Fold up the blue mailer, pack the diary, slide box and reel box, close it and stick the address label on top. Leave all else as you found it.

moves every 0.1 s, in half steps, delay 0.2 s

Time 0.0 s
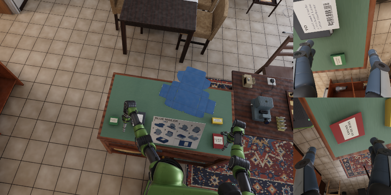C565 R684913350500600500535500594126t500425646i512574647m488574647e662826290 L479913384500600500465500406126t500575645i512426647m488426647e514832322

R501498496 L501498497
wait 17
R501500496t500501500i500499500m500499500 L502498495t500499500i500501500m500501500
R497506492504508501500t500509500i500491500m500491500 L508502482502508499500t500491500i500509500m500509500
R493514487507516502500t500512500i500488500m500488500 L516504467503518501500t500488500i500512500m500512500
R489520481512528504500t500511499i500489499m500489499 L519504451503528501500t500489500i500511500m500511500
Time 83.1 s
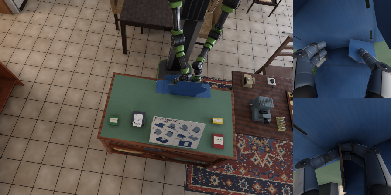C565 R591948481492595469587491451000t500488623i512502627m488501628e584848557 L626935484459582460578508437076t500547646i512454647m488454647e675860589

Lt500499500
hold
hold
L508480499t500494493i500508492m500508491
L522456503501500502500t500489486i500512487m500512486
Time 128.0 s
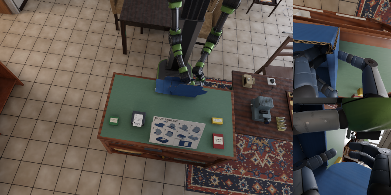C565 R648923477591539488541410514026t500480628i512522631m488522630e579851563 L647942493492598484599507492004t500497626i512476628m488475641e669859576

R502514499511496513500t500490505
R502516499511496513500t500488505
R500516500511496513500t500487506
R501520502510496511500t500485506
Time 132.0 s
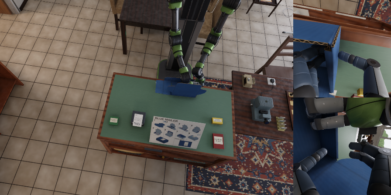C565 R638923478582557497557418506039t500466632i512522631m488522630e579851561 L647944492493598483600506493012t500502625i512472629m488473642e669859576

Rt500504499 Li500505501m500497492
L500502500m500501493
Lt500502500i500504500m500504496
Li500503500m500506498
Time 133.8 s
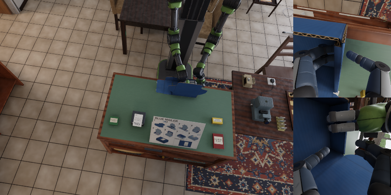C565 R626924481578562492563423511069t500457643i512543645m488544645e574855570 L645944489484598486598515489015t500517630i512485631m488485631e669858574

R409488524469508532500 L493506481502502512500t500495500i500505500m500505500
R420482520468508535500 Lt500501500i500505500m500500499
R428478517470506536500 Lt500497497i500503498m500503498
R436474517470506536500 Lt500489493i500507495m500509495
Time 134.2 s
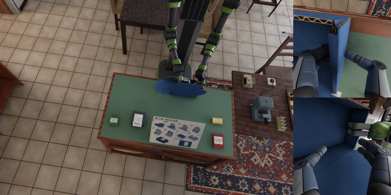C565 R610923485566572479575436519076t500453646i512546647m488546647e571858582 L644945486476596487597522487006t500512630i512489631m488489631e669858571

R441472513470504536500 L500506500t500483488i500511492m500513492
R443470512471502538500 L501510502t500483488i500513492m500514492
R444472509473498537500 L501514502
R446476509473496537500 L501518502t500485490
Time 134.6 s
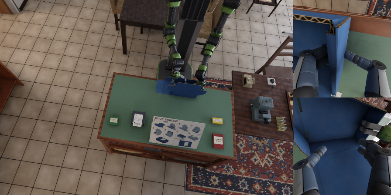C565 R597918487547580462588461527076t500452646i512546647m488546647e568860597 L644945485476596487597522487003t500510627i512490629m488490629e669857570

R451486505477494536500 L501522502
R456500503478492533500 L501526502t500486491
R467522497482492528500
R477544495485492522500
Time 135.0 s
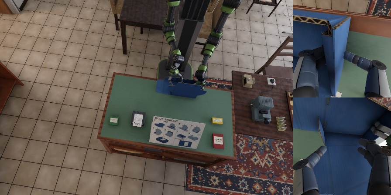C565 R588915488531582452593485534076t500452646i512546647m488546647e566860604 L644946485476596487597522487003t500509625i512490628m488489629e668857569

R491554493491494516500
R500552494 L499522504
R504534494497498503500
R503518497
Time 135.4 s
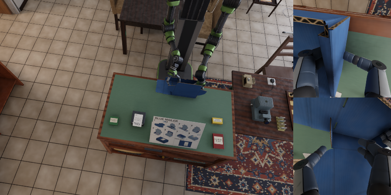C565 R585923487524581447592497538076t500452646i512546647m488546647e566860605 L644946485476596487597522487002t500508624i512489628m488489629e668857569

hold
hold
hold
hold
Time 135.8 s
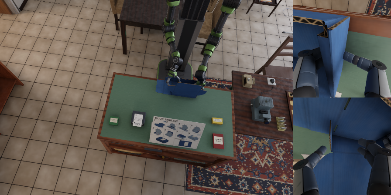C565 R586926487524581446592498538076t500452646i512546647m488546647e566860604 L644947485476596487597522487002t500508624i512489628m488489629e668857569

hold
R501500496
R500502494
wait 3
R500522500499500503500
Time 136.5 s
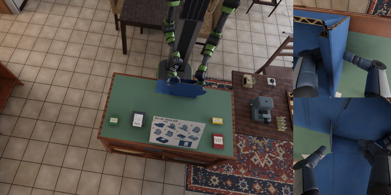C565 R585926486524581447592498538076t500452646i512546647m488546647e566860603 L644947485476596487597522487002t500508624i512489628m488489629e668857569

R500542500499498504500
R501552502498498505500
R503544501
R507528502499500503500
R511514500
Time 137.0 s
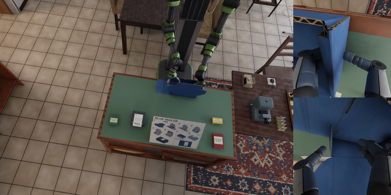C565 R585932487523581446592500539076t500452646i512546647m488546647e567860602 L644947485476596487597522487002t500508624i512489628m488489629e668857569

R515506501501498502500
R517502500
R518500502
R522500501
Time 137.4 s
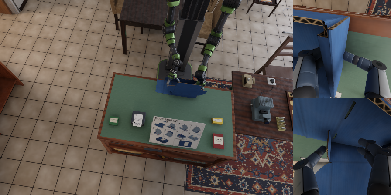C565 R587935487522581446592501539076t500452646i512546647m488546647e567860601 L644947485476596487597522487002t500508624i512489628m488489629e668857569

R533500499500498500500
R547502496
R560504483499496503500t500501500
R565504468499494504500
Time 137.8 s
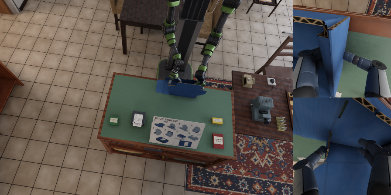C565 R592935487522581446592502540076t500452646i512546647m488546647e567860600 L644947485476596487597522487002t500508624i512489628m488489629e668857569

R557504458
R544502457501494502500
R525502468
hold
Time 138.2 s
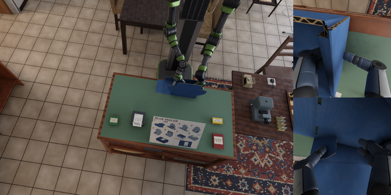C565 R602935482522581446591504542076t500452646i512546647m488546647e571860591 L644947485476596487597522487002t500508624i512489628m488489629e668857569

hold
hold
R491478503t500501499
R480454509
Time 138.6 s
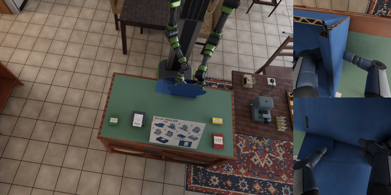C565 R604935479522581447590504544076t500453646i512546647m488546647e573859589 L644947485476596487597522487002t500508624i512489628m488489629e668857569

R464428517499504498500
R449416524500510494500t500499500
R437422544498520488500
R435436561498530482500
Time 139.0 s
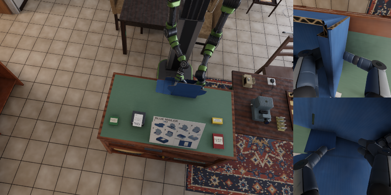C565 R601929481522581446590504543074t500454645i512546647m488546647e570860593 L644947485476596487597522487002t500508624i512489628m488489629e668857569

R440458570501538478500
R451472571502540476500
R463486564506542476500
R471494561506542476500
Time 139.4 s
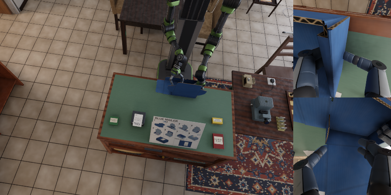C565 R591917490522579442596495529075t500453645i512546647m488546647e565860606 L644947485476596487597522487002t500508624i512489628m488489629e668857569

R477498555508540476500
R482500551511540477500
R485502548513540476500
R489504546513540476500
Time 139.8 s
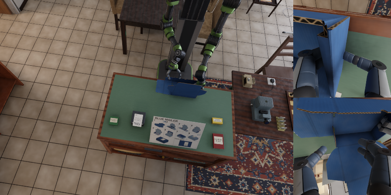C565 R585915501518578440598481505075t500453645i512546647m488546647e561859615 L644947485476596487597522487002t500508624i512489628m488489629e668857569

R490508544513540476500
R493506541515540476500
R494508538515540476500
R496508537515540478500
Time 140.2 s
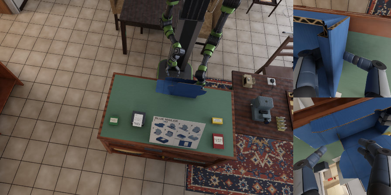C565 R582915510515580441591466477075t500453645i512546647m488546647e560858619 L644947485476596487597522487002t500508624i512489628m488489629e668857569

R496510536515538478500
R497510533517538477500
R498510530517538477500
R502510529517540477500
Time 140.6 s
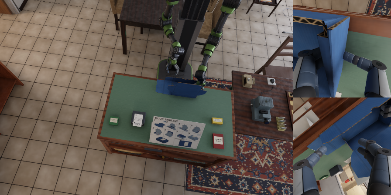C565 R581917517513583445577457453075t500453645i512546647m488546647e560858621 L644947485476596487597522487002t500508624i512489628m488489629e668857569

R501510527517540477500
R501512527517540477500
R502512525518538479500
R504512524518538479500
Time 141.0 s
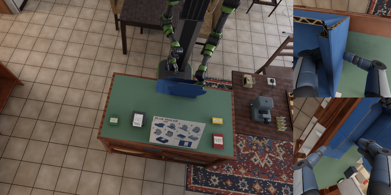C565 R581918522512586450560453435075t500453645i512546647m488546647e561858621 L644947485476596487597522487002t500508624i512489628m488489629e668857569

R506514521518538479500
R505514520518540479500
R504516518518540479500
R504516518518540479500
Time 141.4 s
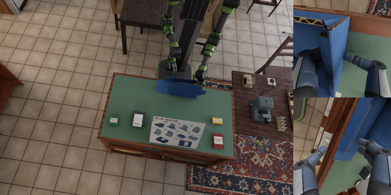C565 R582920527513589456537454419075t500453645i512546647m488546647e562858621 L644947485476596487597522487002t500508624i512489628m488489629e668857569

R504516518519540481500
R505516515519540481500
R507518513519540481500
R506518511520540480500
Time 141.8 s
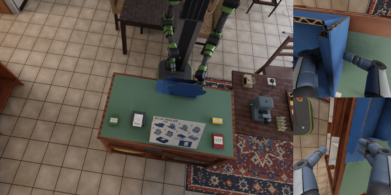C565 R583923530514591462511460409075t500453645i512546647m488546647e564858620 L644947485476596487597522487002t500508624i512489628m488489629e668857569

R505520509520540480500
R506520506519540481500
R505522502519540483500
R504524501519540483500
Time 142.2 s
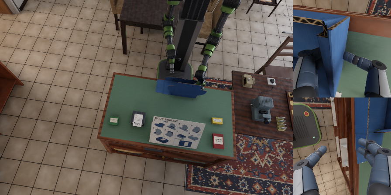C565 R584926533516594469484471406075t500453645i512546647m488546647e566858618 L644947485476596487597522487002t500508624i512489628m488489629e668857569

R501528497519540483500
R498532494519540483500
R494536489518538485500
R488542485517534488500
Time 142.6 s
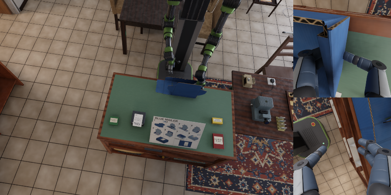C565 R584931533520595476456487411075t500453645i512546647m488546647e567859615 L644947485476596487597522487002t500508624i512489628m488489629e668857569

R482542479514526491500
R477540476509518495500
R483528483505510496500
hold
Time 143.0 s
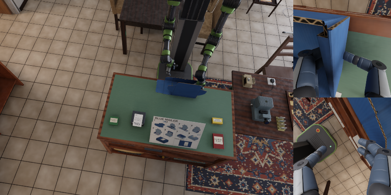C565 R583937531523595481441498420075t500453645i512546647m488546647e568860610 L644947485476596487597522487002t500508624i512489628m488489629e668857569

hold
hold
hold
R495500474
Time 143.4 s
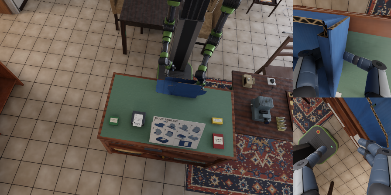C565 R581940529523595482437501422075t500453645i512546647m488546647e568860607 L644947485476596487597522487002t500508624i512489628m488489629e668857569

R493498450498498501500
R495496425498496501500
R502496416497492503500
R520496414497490503500
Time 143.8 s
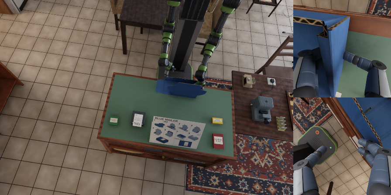C565 R580940523523595481438500422075t500453645i512546647m488546647e567860600 L644947485476596487597522487002t500508624i512489628m488489629e668857569

R540496422495488504500
R562498442495486504500
R576500462495484504500
R584502491495484504500
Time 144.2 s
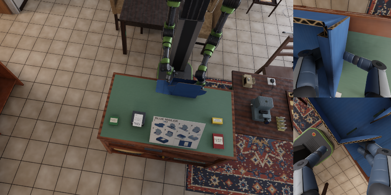C565 R585940510522595481443497418075t500453645i512545647m488546647e566859588 L644947485476596487597522487002t500508624i512489628m488489629e668857569

R583502513494486502500i500501500
R571504532496490501500
R553504536498492501500
R531502527
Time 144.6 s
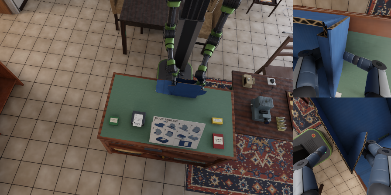C565 R599940510522595480450493414076t500453645i512547647m488546647e568859588 L644947485476596487597522487002t500508624i512489628m488489629e668857569

R514502514i500499500
Ri500499500
hold
hold
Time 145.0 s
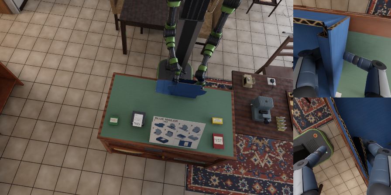C565 R603940514522595480452493413076t500453645i512547647m488547647e569860590 L644947485476596487597522487002t500508624i512489628m488489629e668857569

R501478496t500509491i500492493m500500499 L499520504
R500452489t500514485i500488488m500501500
R499432485t500513486i500490490m500501500
R499428485t500502502i500500503m500496500
R500440489500498500500t500503508i500497507m500487500
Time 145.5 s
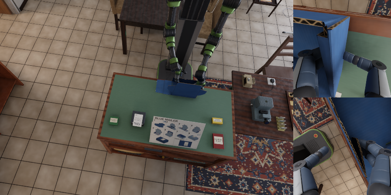C565 R603937513522595480452493413064t500462637i512539641m488547646e569860591 L644947485476596487597522487002t500508624i512489628m488489629e668857569

R500456494498494501500t500515496i500485496m500475493
R499474498496492501500t500522487i500479489m500473491
R496488501495488504500t500517488i500485490m500483493
R487494507491484505500t500489499i500507495m500505490
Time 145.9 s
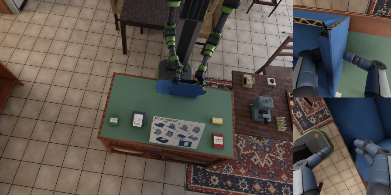C565 R603925511522595480454492412035t500476634i512527638m488530643e568860591 L644947485476596487597522487002t500508624i512489628m488489629e668857569

R479496512486478509500m500510492
R466494517481472511500
R458494519478466514500
R450494520476462517500t500498500
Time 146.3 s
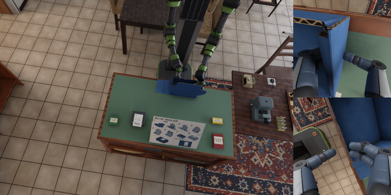C565 R600924512521595476463485408038t500472629i512528631m488527632e568860595 L644947485476596487597522487002t500508624i512489628m488489629e668857569

R447494519476462517500
R447496519477462519500
R448498516477462519500
R450500516480462520500
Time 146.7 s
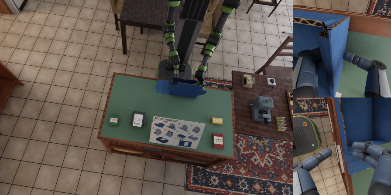C565 R593923515519593468483471406043t500469630i512530631m488530631e567860601 L644947485476596487597522487002t500508624i512489628m488489629e668857569

R449502512480462520500
R451504511482462521500
R450506509483460523500
R453506506485460522500
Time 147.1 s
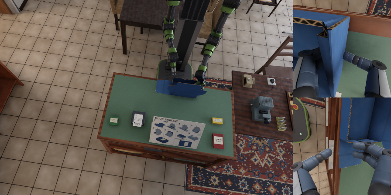C565 R583923518517590459512457410044t500469630i512530631m488530631e566860611 L644947485476596487597522487002t500508624i512489628m488489629e668857569

R453508504485460522500
R456510501487460522500
R457512498487460524500
R457514494490460525500
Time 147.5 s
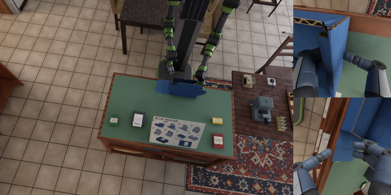C565 R574924519516588455538452421044t500469630i512530631m488530631e566859616 L644947485476596487597522487002t500508624i512489628m488489629e668857569

R459516491490460525500
R459518487492460524500
R462520484494458524500
R463522479495458523500
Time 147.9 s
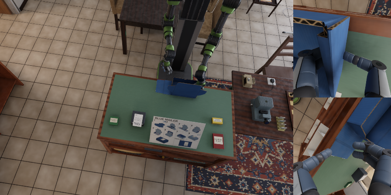C565 R567926519516587453562455436044t500469630i512530631m488530631e566858619 L644947485476596487597522487002t500508624i512489628m488489629e668857569

R463524475497458522500
R464528470501458521500
R466530465503458520500
R468534458505458520500
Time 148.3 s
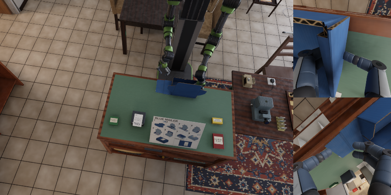C565 R561930515516588455582463456044t500469630i512530631m488530631e567859616 L644947485476596487597522487002t500508624i512489628m488489629e668857569

R471536453506458517500
R474538450507462514500
R478540450508466512500
R482542455507472508500
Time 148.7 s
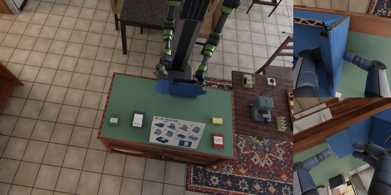C565 R555936508517591462594473477044t500469630i512530631m488530631e567860607 L644947485476596487597522487002t500508624i512489628m488489629e668857569

R486542460508478506500
R492542473506486504500
R497536484
R501524496
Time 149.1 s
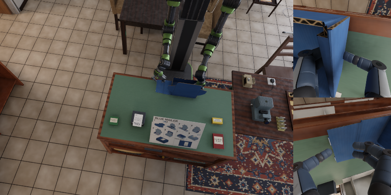C565 R552943501519593470597478492044t500469630i512530631m488530631e567860597 L644947485476596487597522487002t500508624i512489628m488489629e668857569

hold
R510504499500500500500
R522504496
R530504496
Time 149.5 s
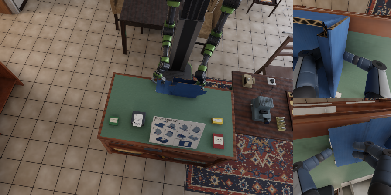C565 R552947500518594471598479494043t500469629i512530631m488530631e566860595 L644947485476596487597522487002t500508624i512489628m488489629e668857569

R533504497
R525504498
R518506498
Rt500507500
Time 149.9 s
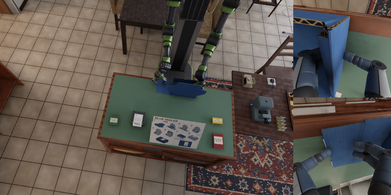C565 R555946500517594471598480494047t500466630i512530631m488530631e567860595 L644947485476596487597522487002t500508624i512489628m488489629e668857569

Rt500509499
Rt500510499
Rt500512499
R510504499t500513498
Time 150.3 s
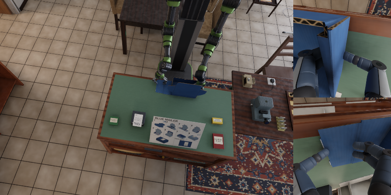C565 R556946500517594471598481493050t500463630i512530631m488530631e567860595 L644947485476596487597522487002t500508624i512489628m488489629e668857569

R512500498t500514498
R512494498t500515498
R514490497t500516497
R514484497t500518496
R516480497t500519495
R518478496498498494500t500520494
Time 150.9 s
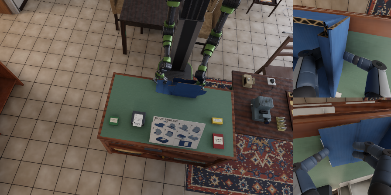C565 R556945500517594471598480493050t500462632i512530631m488530631e567860596 L644947485476596487597522487002t500509624i512489628m488489629e669857569

R520476495499498492500t500521493
R520476495499498490500t500521492
R520478495498498488500t500522492
R520482497497496486500t500522492
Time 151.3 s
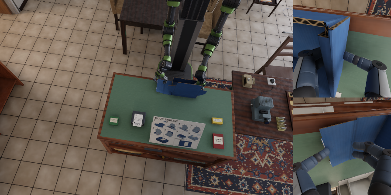C565 R556941500519594471597479494049t500464631i512530631m488530631e567860597 L644947485476596487597522487002t500509624i512490628m488489629e669857569

R522484496498496484500t500521492
R525486498498496482500t500520493
R525488498498496482500
R525492499499494479500
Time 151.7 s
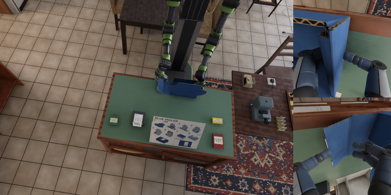C565 R557936499526592470596472497041t500472627i512530631m488530631e567860599 L644947485476596487597522487002t500509624i512490628m488489629e669857569

R524496502501494478500t500509499
R521496505500496477500t500502503
R517494507499496479500t500496505
R513494506498496484500t500492507
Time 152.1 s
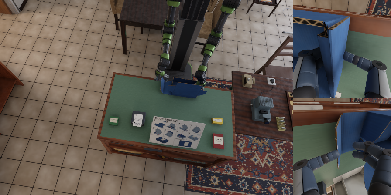C565 R560932498536588470592462500026t500487621i512530631m488530631e567860599 L644947485476596487597522487002t500508624i512489628m488489629e669857569

Rt500488508
Rt500487508
Rt500486507
Rt500487506
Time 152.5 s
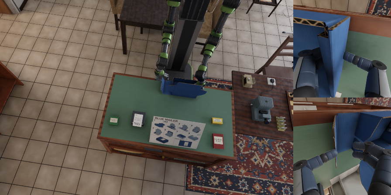C565 R561930499542585470590456502034t500479627i512530631m488530631e567860600 L644947485476596487597522487002t500509624i512489628m488489629e668857569

Rt500489505
Rt500492504
Rt500495502
Rt500499501
